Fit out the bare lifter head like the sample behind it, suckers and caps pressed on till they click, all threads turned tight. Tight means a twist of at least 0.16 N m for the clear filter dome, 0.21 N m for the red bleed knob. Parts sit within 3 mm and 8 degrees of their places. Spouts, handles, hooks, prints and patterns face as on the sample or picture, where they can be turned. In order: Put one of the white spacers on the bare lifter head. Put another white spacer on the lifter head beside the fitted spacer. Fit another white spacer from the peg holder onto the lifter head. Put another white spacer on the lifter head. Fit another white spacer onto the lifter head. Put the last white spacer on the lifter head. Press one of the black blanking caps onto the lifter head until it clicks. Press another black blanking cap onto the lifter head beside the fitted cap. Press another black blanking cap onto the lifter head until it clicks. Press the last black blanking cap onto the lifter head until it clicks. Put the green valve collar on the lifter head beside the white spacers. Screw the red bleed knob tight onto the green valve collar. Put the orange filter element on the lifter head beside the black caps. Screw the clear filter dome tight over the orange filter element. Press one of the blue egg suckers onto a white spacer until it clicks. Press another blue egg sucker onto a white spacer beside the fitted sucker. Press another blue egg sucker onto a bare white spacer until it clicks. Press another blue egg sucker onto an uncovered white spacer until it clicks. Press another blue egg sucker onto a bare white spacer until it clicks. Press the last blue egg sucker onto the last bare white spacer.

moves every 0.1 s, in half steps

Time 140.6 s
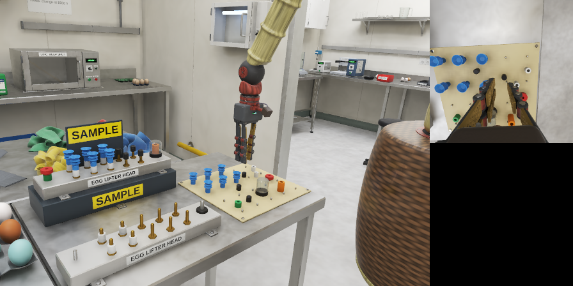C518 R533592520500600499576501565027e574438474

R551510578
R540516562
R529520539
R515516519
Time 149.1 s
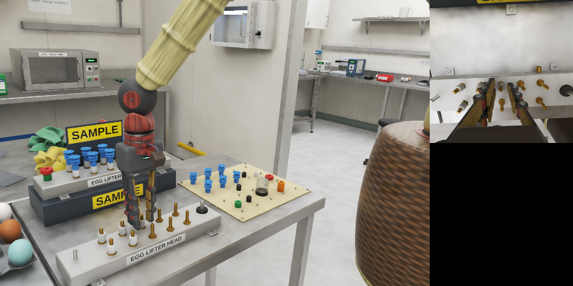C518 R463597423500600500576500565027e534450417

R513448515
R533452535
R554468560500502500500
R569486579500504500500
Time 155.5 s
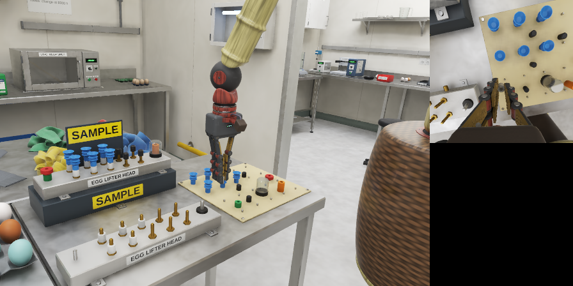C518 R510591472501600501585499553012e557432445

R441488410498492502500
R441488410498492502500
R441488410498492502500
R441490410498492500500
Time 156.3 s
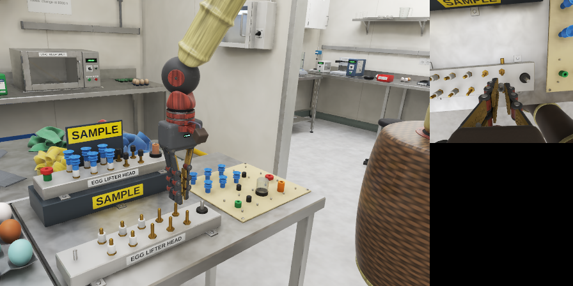C518 R484588433500600501578499563012e546435421

R447490420498496500500
R457496432498496500500
R466500447
R481504467
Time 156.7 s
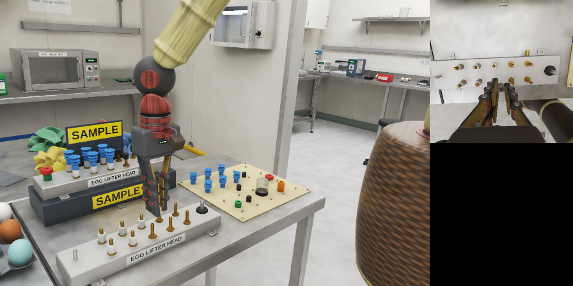C518 R472587416501600500576499565012e541439413

R493506482500500502500
R498502494
hold
hold
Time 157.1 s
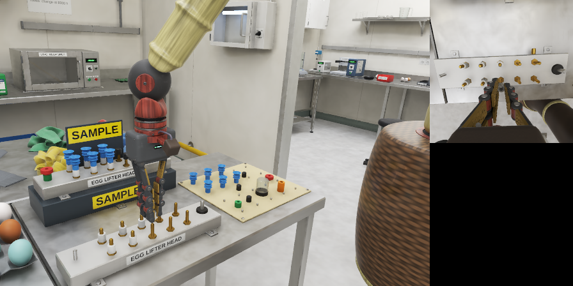C518 R471588414500600500576500565012e540440412

R502504500
R502512498
R504516498
R504516500
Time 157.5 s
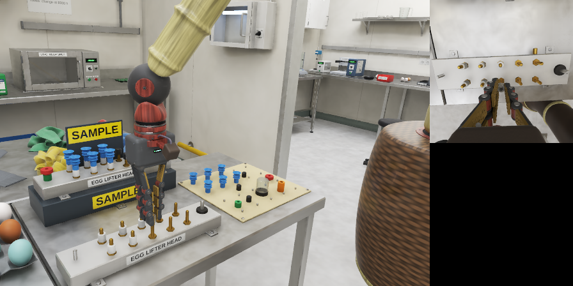C518 R470590414500600500576500565012e539442412

R504520500
R504522500
R504524500
R504522500
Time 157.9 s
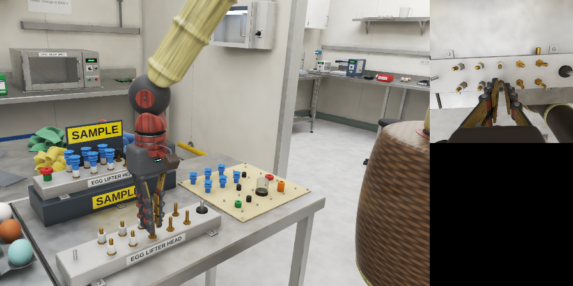C518 R470596414500600500576500565012e537446412

R502514500
R502506500
hold
hold
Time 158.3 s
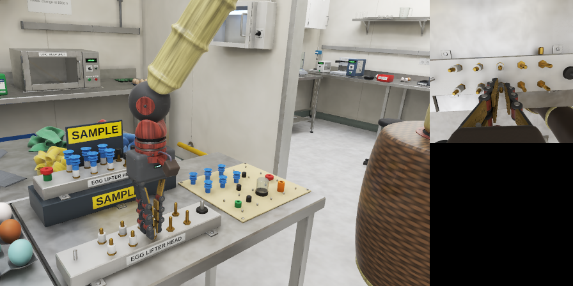C518 R470599414500600500576500565012e536448412

hold
hold
R504498498
R506498498
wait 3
R504498500500500500515
hold
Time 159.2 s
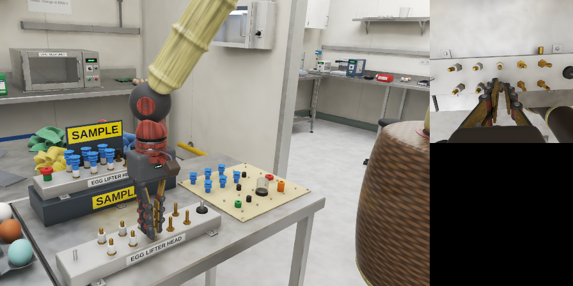C518 R471599414500600500576500565012e537447412

hold
hold
hold
hold
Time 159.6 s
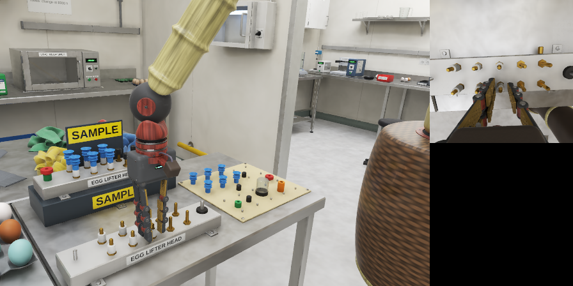C518 R471599414500600500576500565027e537448412

R502488500
R502478500
R506462502
R514450511
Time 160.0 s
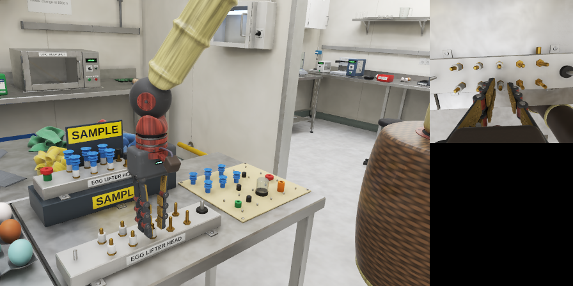C518 R471596414500600500576500565027e538445412

R529452527
R554468550
R570484567
R577496575
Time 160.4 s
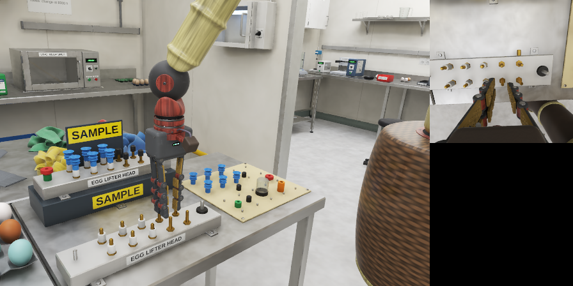C518 R480589423499600500576500565027e544436417

R579502575
R577504573
R577502573
R579502573
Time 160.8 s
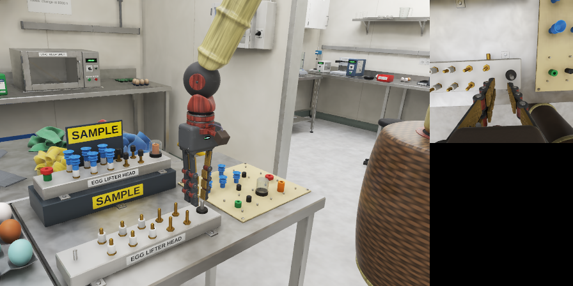C518 R496590440499600500576501565027e551432427

R579502573
R577502575
R577502575
R577502575
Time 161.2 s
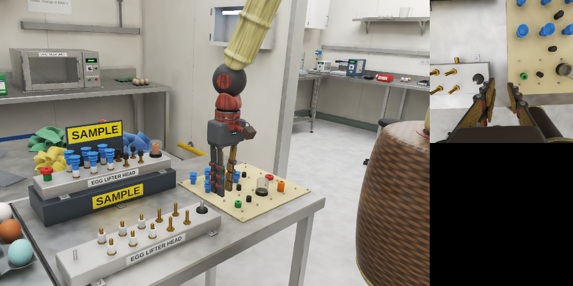C518 R513591456499600500576501565027e558429438

R577504571
R574506567
R562512558
R548518546
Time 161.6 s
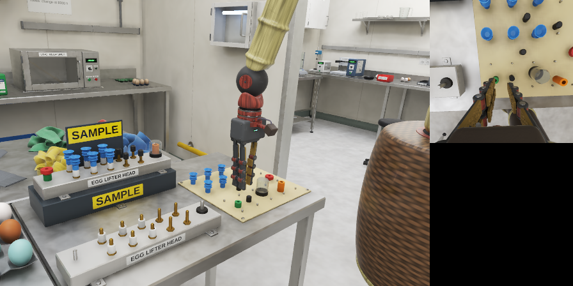C518 R527594470499600500576501566027e564429448

R533520529
R517518515
R508510506
R504504500500500500500
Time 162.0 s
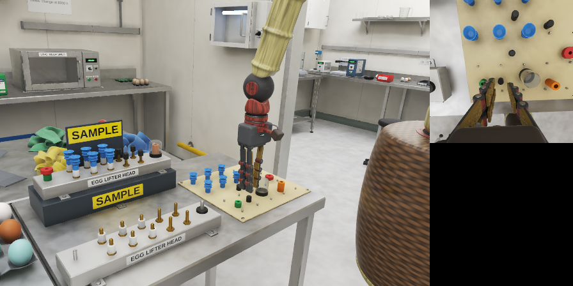C518 R532598474500600500576500566027e565432453

hold
hold
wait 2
R502496500
R500496500
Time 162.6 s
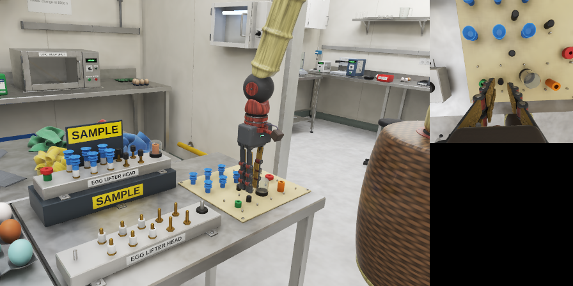C518 R532598475500600500576500566027e565432453

hold
hold
hold
R502512500
R502528500
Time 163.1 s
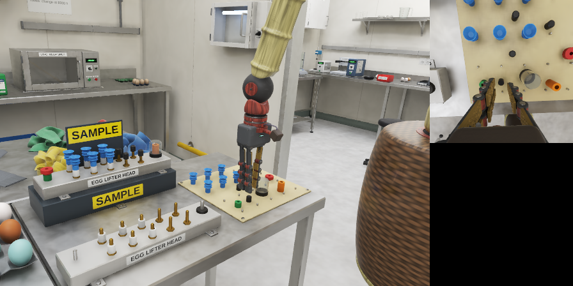C518 R531599475500600500576500566027e564433453

R502538498
R502536498
R504524498
R504510498
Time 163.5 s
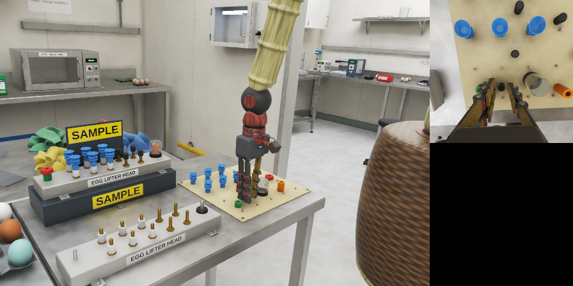C518 R531607474500600500576500566027e561439455

hold
R504496500
R504496500500500500473
hold
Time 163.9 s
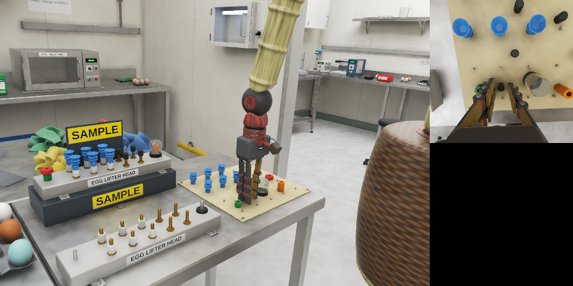C518 R531607474500600500576500566027e561440455

hold
hold
hold
hold
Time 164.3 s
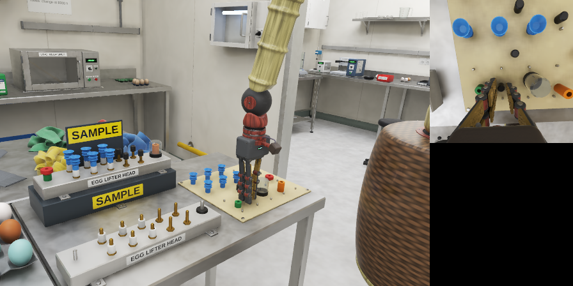C518 R531607474500600500576500566017e561440455

hold
hold
hold
hold
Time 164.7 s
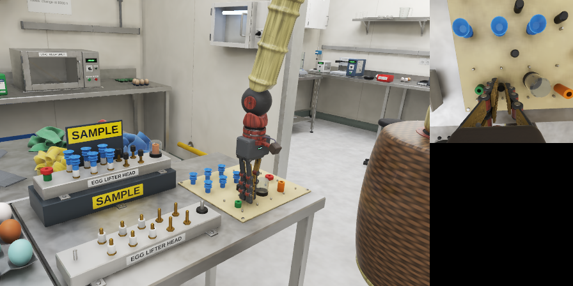C518 R531607474500600500576500566014e561440455

hold
hold
R502482500
R498466496
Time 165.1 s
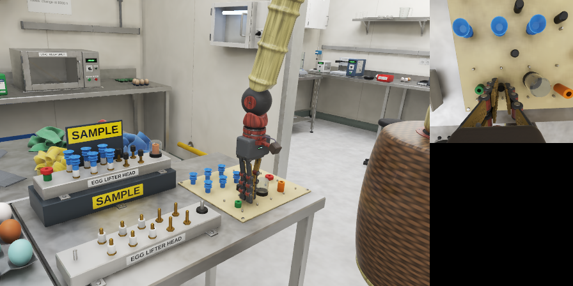C518 R531606474500600500576500566013e561439455

R479446483
R457438466
R434442449
R420458439
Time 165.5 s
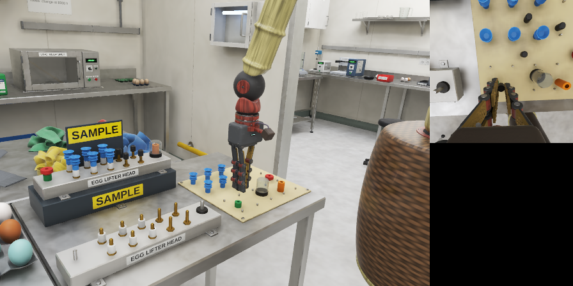C518 R523595468500600500576500565013e561431447

R412472435
R410476435
R412478435
R412478435
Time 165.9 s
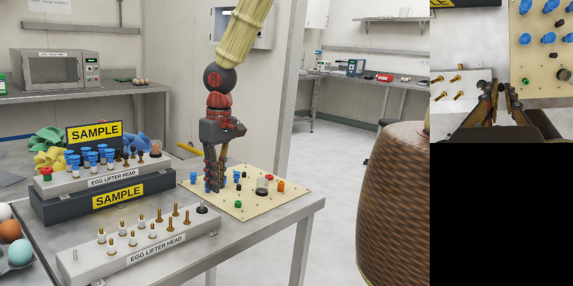C518 R503590454501600501576499566013e554431436

R412478433
R412478433
R414480435
R418484439
